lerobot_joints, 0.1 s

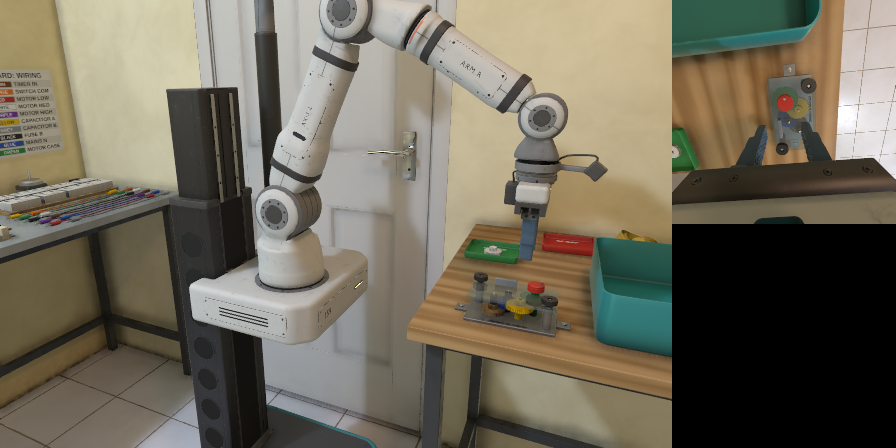R joints -1 17 107 0 57 1, 539 13 949, -1 0 -100, 0 -100 0, 44. Torso joints 405. Base. Camera 594 -821 1236, -44 85 -29, 89 45 -2
{"j1.pos": -1.5, "j2.pos": 16.8, "j3.pos": 106.9, "j4.pos": 0.3, "j5.pos": 56.9, "j6.pos": 1.1, "grip.pos": 40, "t1.pos": 404.6, "forward.pos": 0.0, "left.pos": 0.0, "turn_left.pos": 0.0}

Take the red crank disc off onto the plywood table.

{"j1.pos": -1.2, "j2.pos": 17.4, "j3.pos": 106.9, "j4.pos": 0.2, "j5.pos": 56.4, "j6.pos": 0.2, "grip.pos": 40, "t1.pos": 404.7, "forward.pos": 0.0, "left.pos": 0.0, "turn_left.pos": 0.0}
